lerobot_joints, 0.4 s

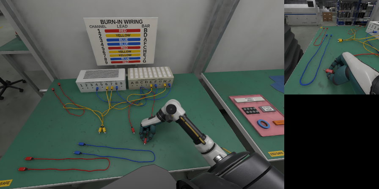R joints -4 34 121 82 -90 -13, 300 -169 834, -46 36 -81, 62 79 0, 1, tips 16 35 123, 17 58 125, 7 45 63, -10 41 57, -22 41 52. Torso joints 334. Base. Head -25 44. Camera 86 -39 1435, 62 -30 -72, -42 -91 2
{"j1.pos": -3.6, "j2.pos": 33.5, "j3.pos": 121.4, "j4.pos": 82.1, "j5.pos": -89.7, "j6.pos": -13.2, "grip.pos": 1, "thumb_x.pos": 15.8, "thumb_y.pos": 35.5, "thumb_z.pos": 123.4, "index_x.pos": 16.6, "index_y.pos": 58.5, "index_z.pos": 124.5, "middle_x.pos": 6.8, "middle_y.pos": 44.7, "middle_z.pos": 63.1, "ring_x.pos": -9.7, "ring_y.pos": 41.4, "ring_z.pos": 56.6, "little_x.pos": -21.8, "little_y.pos": 41.4, "little_z.pos": 51.5, "t1.pos": 334.1, "forward.pos": 0.0, "left.pos": 0.0, "turn_left.pos": 0.0, "pan.pos": -25.0, "tilt.pos": 44.1}

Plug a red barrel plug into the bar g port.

{"j1.pos": -2.2, "j2.pos": 35.1, "j3.pos": 124.1, "j4.pos": 83.6, "j5.pos": -91.4, "j6.pos": -13.0, "grip.pos": 0, "thumb_x.pos": 17.8, "thumb_y.pos": 57.6, "thumb_z.pos": 114.5, "index_x.pos": 19.9, "index_y.pos": 36.9, "index_z.pos": 114.7, "middle_x.pos": 6.8, "middle_y.pos": 44.8, "middle_z.pos": 63.2, "ring_x.pos": -10.2, "ring_y.pos": 42.7, "ring_z.pos": 56.4, "little_x.pos": -21.3, "little_y.pos": 41.0, "little_z.pos": 51.6, "t1.pos": 334.1, "forward.pos": -0.1, "left.pos": -0.1, "turn_left.pos": 0.0, "pan.pos": -24.9, "tilt.pos": 44.1}
